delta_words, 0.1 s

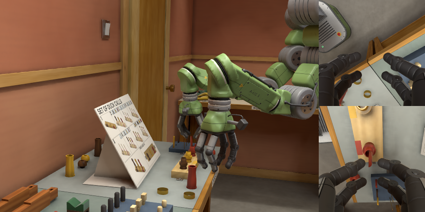R 144 366 1610, 9 99 14, -94 4 32, 20, tips 19 -18 146, 18 18 146, -18 17 146, -18 -17 146. L 164 318 1044, 0 100 0, -77 0 -64, 36, tips 18 26 146, 18 -26 147, -18 -26 147, -18 26 147. Base. Camera 1301, 0 15 99, 100 -3 0

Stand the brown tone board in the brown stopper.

R left 2 up 26 away 6 tipnear 1 ccw 6 tipright 1t500500500i500500500m500501500r500501500 L right 0 close 1t500500500i500500500m500500500r500500500 B500500500
